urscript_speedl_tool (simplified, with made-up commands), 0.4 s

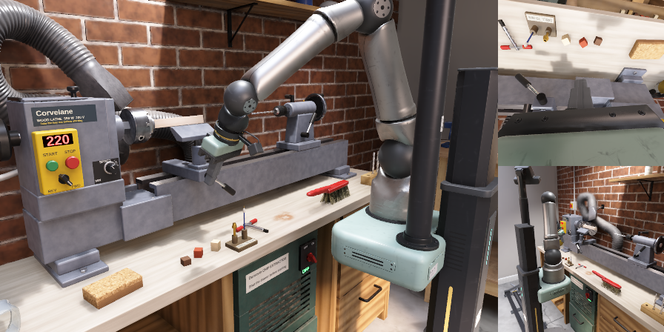R -100 234 857, -37 89 26, -55 2 -84, 0. Base. Camera 451, 0 23 97, 100 1 0

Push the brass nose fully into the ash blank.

speedl(in_tool([0.142, -0.155, 0.086, 0.22, -0.18, 0.49]), a=5)
rq_move(255)
set_base([0.000, 0.000, 0.000])
